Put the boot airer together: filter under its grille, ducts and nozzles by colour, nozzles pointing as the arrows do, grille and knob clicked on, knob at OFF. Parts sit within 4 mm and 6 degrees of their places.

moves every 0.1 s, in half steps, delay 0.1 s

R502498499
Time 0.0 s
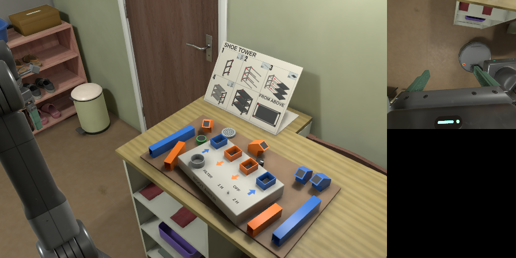C538 R358662469500600500585500447110e397583388

B504501500
B513505500
B526511499
B539516498
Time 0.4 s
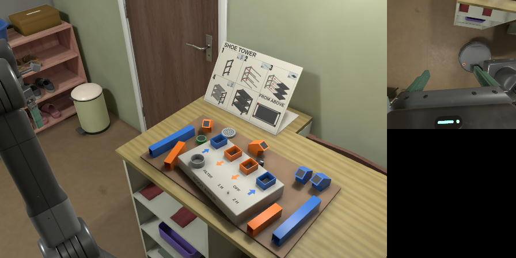C538 R358661472500600500585500447110e398583391

B548519498
B553520499
B555521499
B554521498
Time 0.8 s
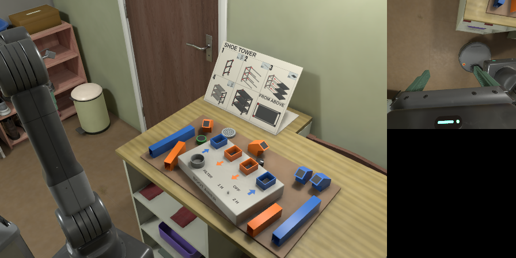C538 R363661497500600500585500447110e402583412

B550520498
B543517499
R502498495 B533513499
B521508499
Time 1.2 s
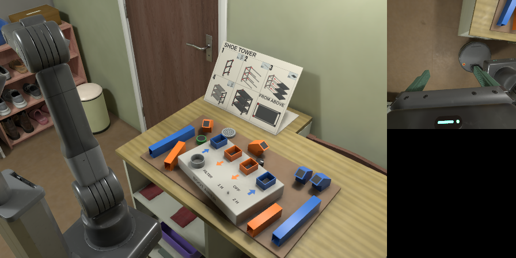C538 R368662520500600500584500446110e407583435

hold
hold
hold
hold
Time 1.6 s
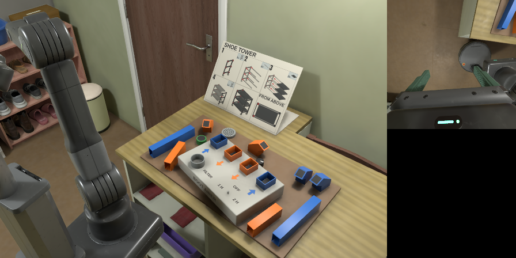C538 R369661522500600500584500446110e408583441

hold
hold
hold
hold
R502502499
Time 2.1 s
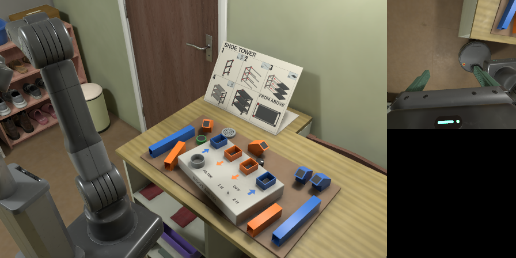C538 R369661522500600500584500446110e408583441

R502514499e500516500
R502532499e500534500
R504544498e500542500
R504550498e498542501
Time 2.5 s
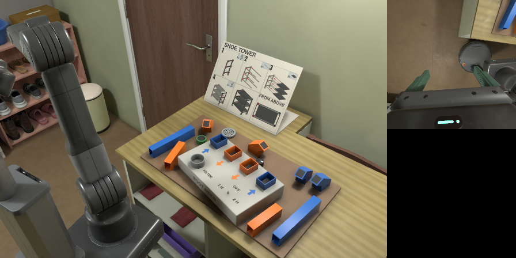C538 R369665523500600500584500446110e408586441

R502548499e498542501
R501542497e500542500
R501538497e500540500
R502536499e500540500
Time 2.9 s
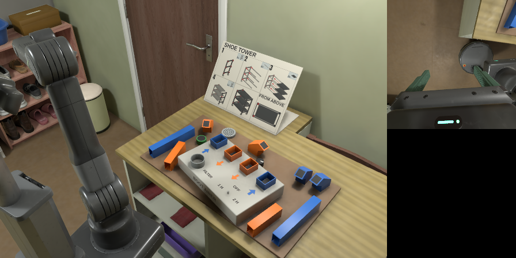C538 R369676523500600500584500446110e408596441

R502532499e502540499
R504522498e503536496
hold
hold
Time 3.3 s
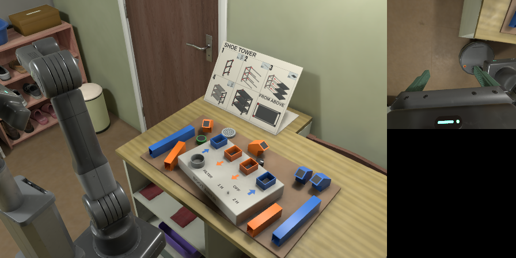C538 R369683522500600500584500446110e408604441

hold
hold
hold
R526504498500508496500
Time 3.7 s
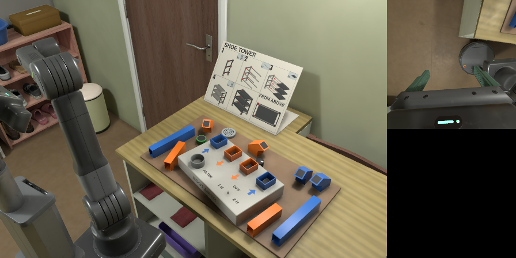C538 R369683522500600500584500446110e408605441

R553510499501516488500
R580512501502524481500
R600516500502530477460
R614518500503534474460
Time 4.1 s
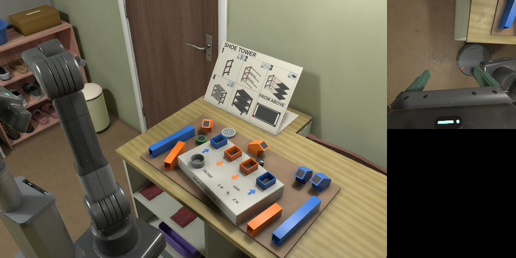C538 R380685523508600500577493437110e410604440

R624518499505534473460
R628518497506532472500
R626520498508530471460
R626518498508528471469
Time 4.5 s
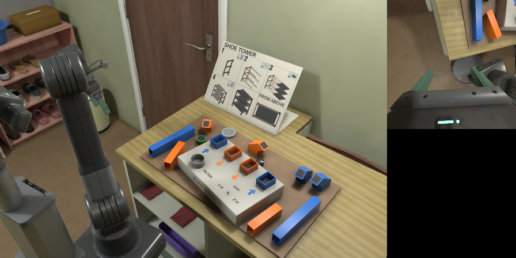C538 R406689523527596499557483419082e413604440

R626518498508524471500
R625518496509520473500
R625518496510518475500
R626518498510514475500
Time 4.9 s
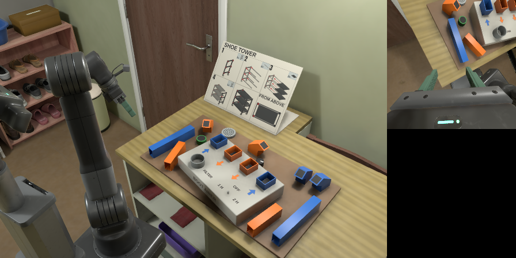C538 R433694523546589498536479409070e415604441

R624518499510510475500
R622518498512508479500
R620516499513506480500
R620516499515502481500
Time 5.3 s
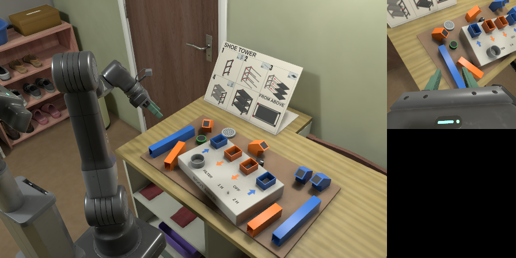C538 R460698523560580499524481405051e419605445

R618516500519500484500
R614520500521498488500
R606528502522496489500
R580544499517494494500
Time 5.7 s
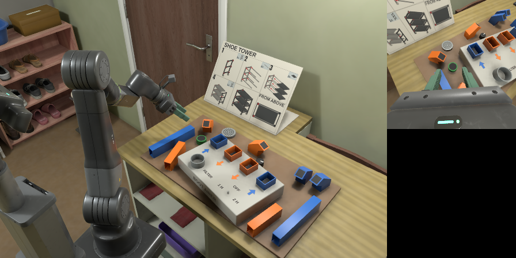C538 R486702523568572509521491403051e425605449

R550556498512494497500
R521552498506496499500
R506542499
R499526498
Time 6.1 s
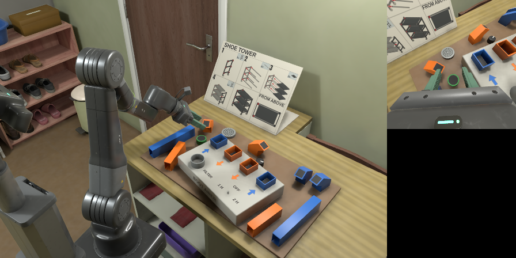C538 R499713523570570517525500403051e432608455

R499514498
hold
hold
R499500498
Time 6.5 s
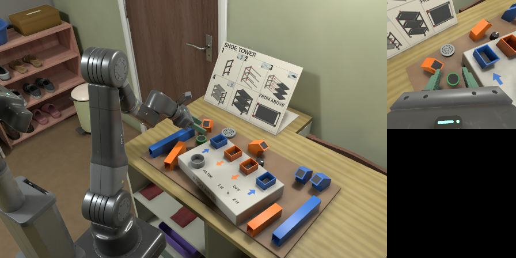C538 R499717523570569518525500403051e434609458

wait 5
R499498498
hold
R498498496
R499498498
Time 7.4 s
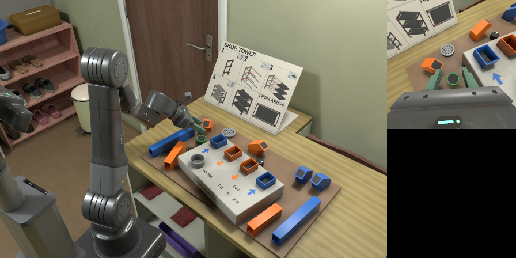C538 R499717523570569518525500403051e434609458

hold
R499500498
R501510497500502500500
R501522497500504500500
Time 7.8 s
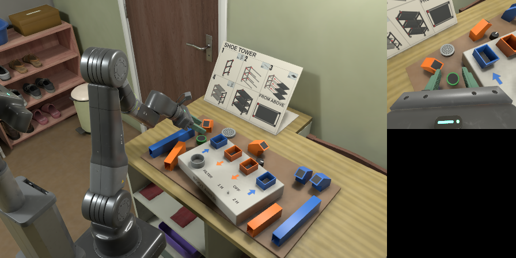C538 R499717523570569518525500403051e434609457

R501536497500504500500
R501546497
R499544498
R499538498
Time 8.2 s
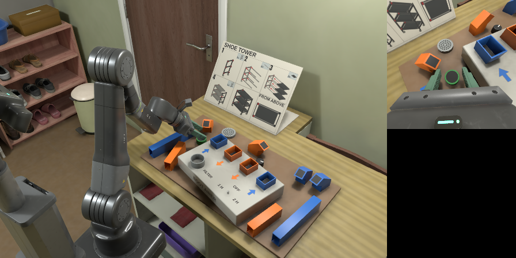C538 R499726523570569516522500403051e436611464

R499522498
R499508498
hold
hold
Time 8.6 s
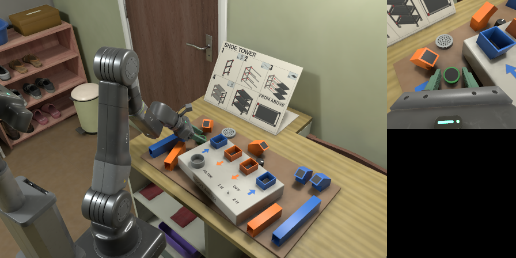C538 R499730523570570516522500403051e439614468

R500498500500500500460
R500498500500500500460
R499500498500500500460
hold
hold
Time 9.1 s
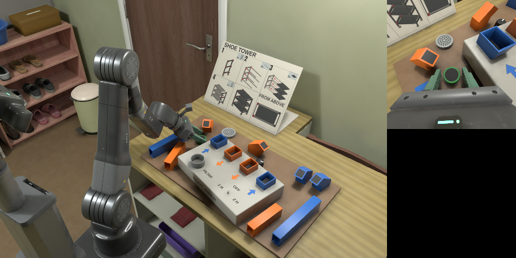C538 R499730523570570516522500403051e439614468

R499498498502500499490
R499498498502500499490
R496496497500500500490
R492492497
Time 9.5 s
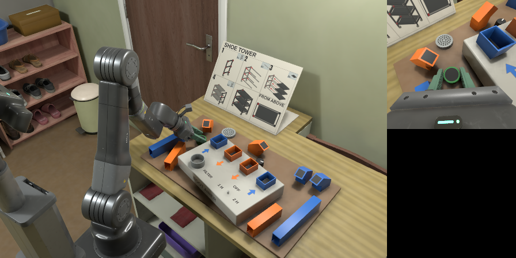C538 R499730523570569516522500403041e439614468

R490480494
R491464487
R484450472
R477442458500502500500
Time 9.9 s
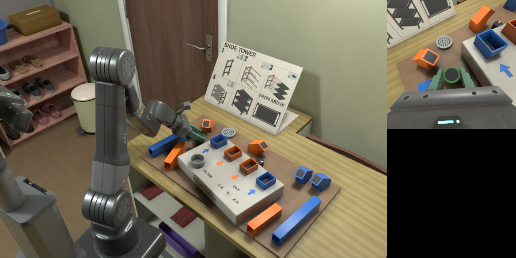C538 R497726522570569516523500403041e436611463

R468440444500506500500
R466442434500510500500
R465446428500514500500
R468448426500516500500
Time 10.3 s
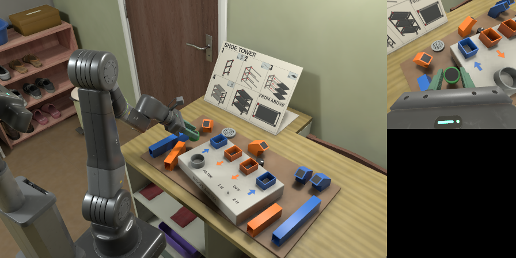C538 R491713510571569514519501402041e428605446

R476450425498516501500
R491452422498518501500
R515462421499518498500
R535478422499514498500
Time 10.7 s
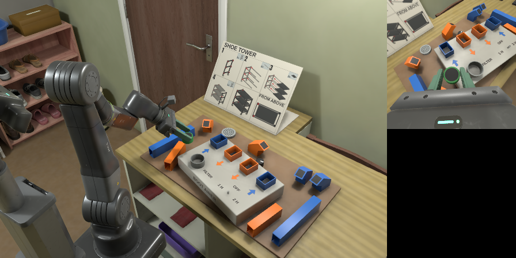C538 R486702493571570505507500400041e421602425

R538502432500510500500
R531522445500506500500
R517532467
R506530486
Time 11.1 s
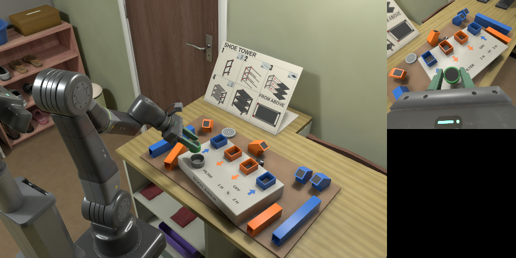C538 R493702478572570500499500400041e419602418

R503522496
R500512500
R500504500
R500502500
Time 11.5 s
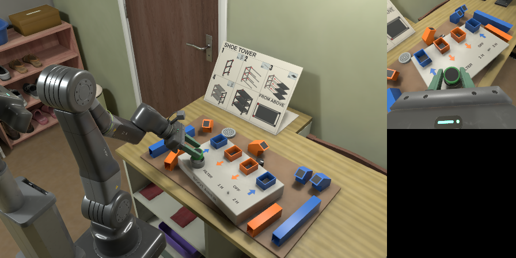C538 R494707476572570499499500400041e420602421

hold
hold
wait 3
R501500502
hold
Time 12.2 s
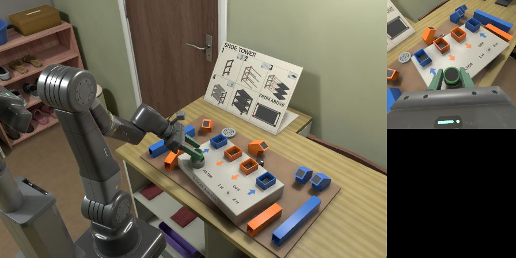C538 R494707476572570500499500400041e420602421

hold
hold
R500504500
R500510500497500499500
R500514500
